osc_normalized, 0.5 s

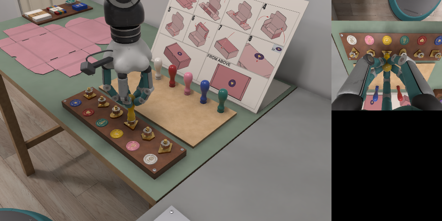R 503 -199 99, 0 0 -100, 65 76 0, 17, tips 0 -16 145, 15 -5 145, 9 14 145, -9 13 145, -16 -4 145. Camera 248 -753 527, 43 67 -61, 85 -53 1

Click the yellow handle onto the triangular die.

[0.005, -0.008, 0.076, 0.000, 0.000, 0.000, 0.60, 0.000, 0.000, 0.000, 0.000, 0.000, 0.000, 0.000, 0.000, 0.000, 0.000, 0.000, 0.000, 0.000, 0.000, 0.000]
